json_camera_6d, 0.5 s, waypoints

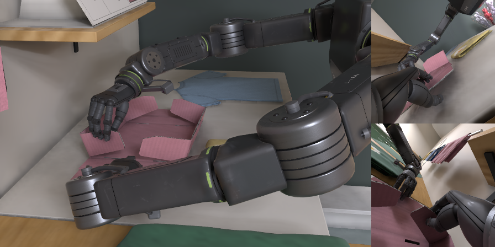R -162 25 883, -22 97 -5, -43 -15 -89, 1, tips 12 30 104, 18 42 105, 3 44 104, -10 46 102, -24 41 92. L -94 129 793, 6 58 81, -8 81 -58, 49, tips 18 -28 105, 17 -89 104, 3 -90 105, -11 -90 102, -23 -88 86. Base. Camera 429, -1 -93 -37
{"right": {"position": [-0.162, 0.025, 0.883], "rotation": [0.876, 0.169, -0.452, -0.431, -0.145, -0.891], "gripper": 0.001, "thumb": [0.012, 0.030, 0.104], "index": [0.018, 0.042, 0.105], "middle": [0.003, 0.044, 0.104], "ring": [-0.010, 0.046, 0.102], "little": [-0.024, 0.041, 0.092]}, "left": {"position": [-0.094, 0.129, 0.793], "rotation": [0.994, 0.032, -0.100, -0.084, 0.811, -0.579], "gripper": 0.049, "thumb": [0.018, -0.028, 0.105], "index": [0.017, -0.089, 0.104], "middle": [0.003, -0.090, 0.105], "ring": [-0.011, -0.090, 0.102], "little": [-0.023, -0.088, 0.086]}, "base": [0.000, 0.000, 0.000]}

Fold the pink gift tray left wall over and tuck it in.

{"right": {"position": [-0.162, 0.029, 0.884], "rotation": [0.872, 0.174, -0.458, -0.435, -0.153, -0.887], "gripper": 0.000, "thumb": [0.015, 0.048, 0.097], "index": [0.017, 0.034, 0.101], "middle": [0.003, 0.041, 0.103], "ring": [-0.011, 0.043, 0.101], "little": [-0.023, 0.041, 0.092]}, "left": {"position": [-0.091, 0.121, 0.815], "rotation": [0.995, 0.031, -0.098, -0.083, 0.811, -0.579], "gripper": 0.049, "thumb": [0.018, -0.028, 0.105], "index": [0.017, -0.090, 0.104], "middle": [0.003, -0.090, 0.105], "ring": [-0.011, -0.090, 0.102], "little": [-0.023, -0.088, 0.086]}, "base": [0.000, 0.000, 0.000]}
